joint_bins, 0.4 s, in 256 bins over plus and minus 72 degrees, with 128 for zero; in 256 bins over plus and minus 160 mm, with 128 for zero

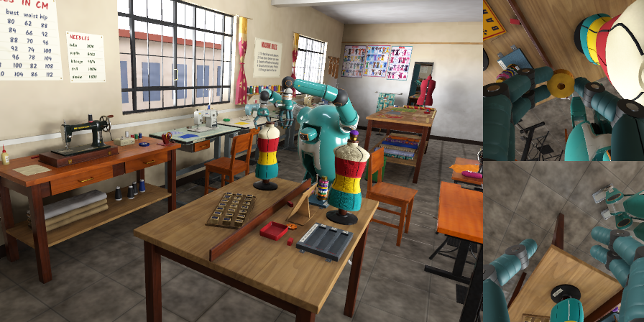R joints 111 108 -83 135 113 -90 -100, 295 -331 1072, 1 0 -100, -86 51 -1, 59, tips 0 -39 146, 12 38 146, -12 38 147. L joints 127 53 -94 65 119 -99 123, 542 181 1189, 1 -1 -100, -9 -100 0, 22, tips 0 19 145, 12 -19 146, -12 -21 146. Torso joints 473. Base. Camera 1797 1561 1492, -55 -79 -27, -82 56 5

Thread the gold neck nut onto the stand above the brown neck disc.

128 128 128 128 128 128 128 122 128 128 128 128 128 128 128 128 128 138 106 130 104 134 117 155 16 128 128 128 128 128 128 128 128 128 128 128 128 128
